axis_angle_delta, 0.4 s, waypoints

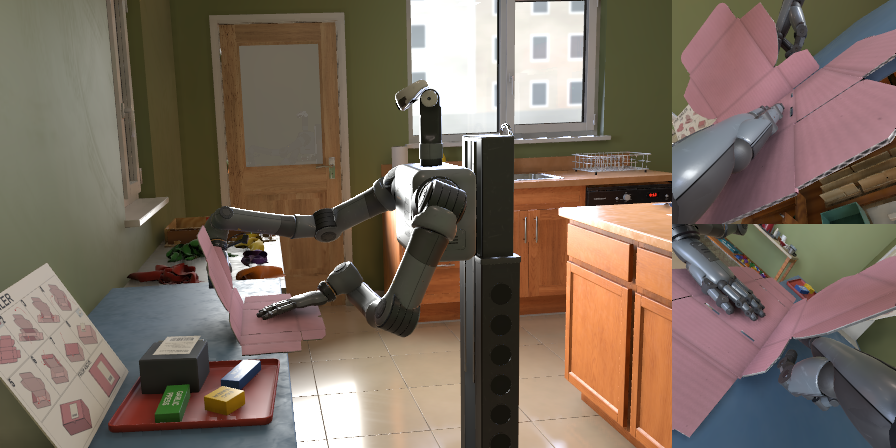R 653 -169 835, 1 3 -100, -2 100 3, 0, tips 36 81 87, 34 146 92, 6 41 65, -13 37 59. L 454 -49 750, 35 7 -93, -91 -20 -35, 31, tips 57 -104 74, 34 -146 93, 6 -157 96, -22 -147 93. Base. Camera 486 1763 1351, -9 -98 -16, -99 10 -4

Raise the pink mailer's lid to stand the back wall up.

right position: -1.7 0.4 2.7; rotation: -0.81 -0.04 0.58 17.7; thumb: 0.0 0.0 -0.1; index: 0.1 0.4 -0.6; middle: 0.0 0.0 0.0; ring: 0.0 0.0 0.0
left position: -0.1 0.1 -1.0; rotation: 0.00 0.98 -0.18 3.3; gripper: 1.5; thumb: 0.0 0.0 0.1; index: -0.1 1.0 1.1; middle: 0.0 0.8 1.0; ring: 0.1 0.9 1.1
base: 0.0 0.0 0.0
